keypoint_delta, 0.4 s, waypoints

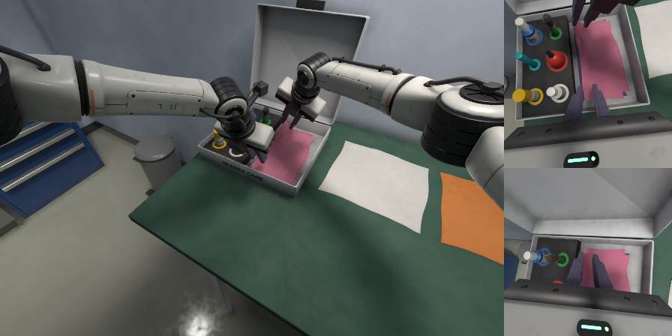R 122 427 626, -6 86 50, 81 34 -48, 22. L 17 426 459, 24 88 40, 86 -1 -51, 22. Base. Head -5 46. Camera 482, 0 72 69, 100 0 0

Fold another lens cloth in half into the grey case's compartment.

R499464499502503496502501495 L499465498500499500500499501 B500500500 E501500
